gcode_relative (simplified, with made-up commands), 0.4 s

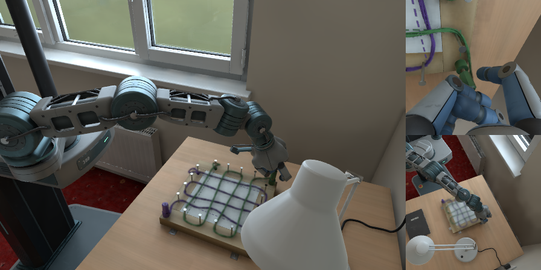R 734 142 68, 34 31 -89, 66 59 46, 0, tips 0 22 127, 20 0 157, 0 -18 95, -21 0 157. Base. Camera 670 -543 665, -21 79 -57, 97 25 0

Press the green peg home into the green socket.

G91 G1 X-1.1 Y-0.6 Z-0.2 A-1.4 B1.6 C-0.1 S0.0
M100 (thumb) 0.0 -1.0 2.0
M100 (middle) 0.0 0.5 -1.1
